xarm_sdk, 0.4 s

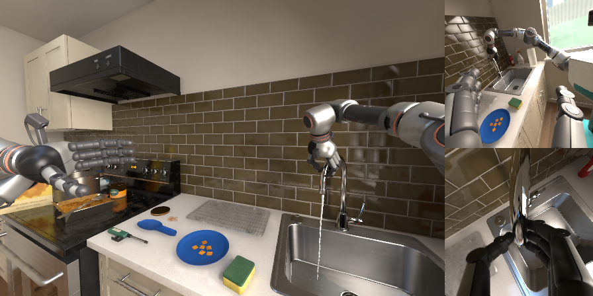R 616 -615 1210, 25 -46 -85, -93 -36 -8, 18, tips 0 -16 144, 23 14 145, 0 19 146, -23 17 146. L 518 97 1278, -26 -96 -9, -90 27 -35, 126, tips 0 76 145, 23 -74 147, 0 -74 147, -23 -74 147. Base. Camera 138 -28 1335, 95 -31 -6, -31 -95 0
right.set_servo_cartesian([615.8, -615.0, 1209.7, -174.9, -31.5, -71.4])
right.set_gripper_position(120)
right.move_thumb(0.0, -16.4, 143.5)
right.move_index(23.0, 14.1, 145.2)
right.move_middle(0.0, 19.0, 146.3)
right.move_ring(-23.0, 17.2, 146.1)
left.set_servo_cartesian([517.9, 97.4, 1278.2, -104.4, -68.6, 178.4])
left.set_gripper_position(850)
left.move_thumb(0.0, 75.8, 144.9)
left.move_index(23.0, -74.1, 146.5)
left.move_middle(0.0, -74.1, 146.5)
left.move_ring(-23.0, -74.1, 146.5)
base.move(0.0, 0.0, 0.0)

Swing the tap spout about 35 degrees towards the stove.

right.set_servo_cartesian([617.4, -614.5, 1209.7, -174.9, -31.6, -71.9])
right.set_gripper_position(21)
right.move_thumb(0.0, -9.5, 141.6)
right.move_index(23.0, 12.6, 144.7)
right.move_middle(0.0, 11.5, 144.1)
right.move_ring(-23.0, 11.9, 144.7)
left.set_servo_cartesian([517.0, 97.3, 1278.8, -104.3, -68.6, 178.4])
base.move(0.2, 0.1, 0.0)
